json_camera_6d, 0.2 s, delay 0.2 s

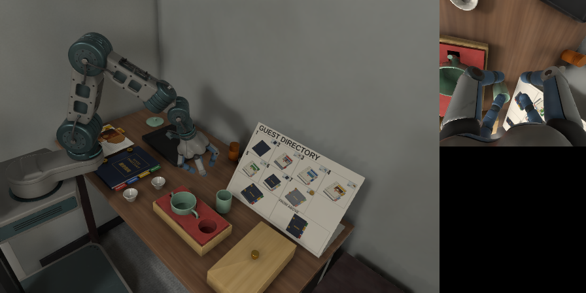R -66 73 1142, 24 70 67, 94 -34 1, 51, tips 0 -36 156, 34 0 155, 0 34 156, -35 0 156. Base. Camera 1651, 7 -81 -59
{"arm": {"position": [-0.066, 0.073, 1.142], "rotation": [-0.234, -0.628, 0.742, 0.942, -0.335, 0.013], "gripper": 0.051, "thumb": [0.000, -0.036, 0.156], "index": [0.034, 0.000, 0.155], "middle": [0.000, 0.034, 0.156], "ring": [-0.035, 0.000, 0.156]}, "base": [0.000, 0.000, 0.000]}

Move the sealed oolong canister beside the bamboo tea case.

{"arm": {"position": [-0.020, 0.017, 1.213], "rotation": [-0.135, -0.713, 0.688, 0.945, -0.301, -0.127], "gripper": 0.058, "thumb": [0.000, -0.038, 0.158], "index": [0.038, 0.000, 0.158], "middle": [0.000, 0.038, 0.158], "ring": [-0.038, 0.000, 0.157]}, "base": [0.000, 0.000, 0.000]}
